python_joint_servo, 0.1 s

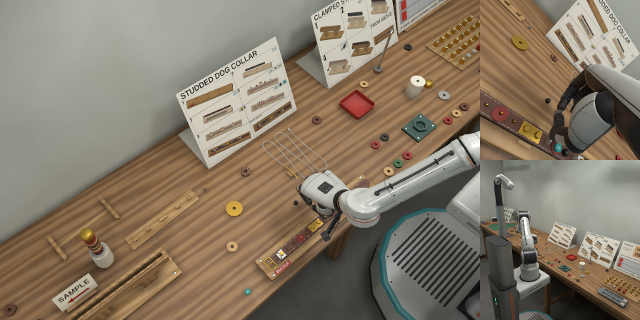R joints -64 37 89 -70 66 77, 472 521 65, 8 -15 -99, 100 -3 8, 0, tips 25 51 155, 26 79 156, 9 63 96, -14 58 86, -30 58 77. Torso joints 513. Base. Camera 147 1127 1361, 40 -36 -85, -67 -74 0
arm.servo_j([-1.125, 0.643, 1.550, -1.225, 1.148, 1.345])
arm.gripper.move(0.000)
arm.move_thumb(0.025, 0.051, 0.155)
arm.move_index(0.026, 0.079, 0.156)
arm.move_middle(0.009, 0.063, 0.096)
arm.move_ring(-0.014, 0.058, 0.086)
arm.move_little(-0.030, 0.058, 0.077)
torso.move(0.513)
base.move(0.000, 0.000, 0.000)

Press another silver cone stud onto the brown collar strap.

arm.servo_j([-1.195, 0.701, 1.452, -1.208, 1.226, 1.323])
arm.move_thumb(0.025, 0.055, 0.153)
arm.move_index(0.027, 0.076, 0.155)
arm.move_little(-0.030, 0.058, 0.078)
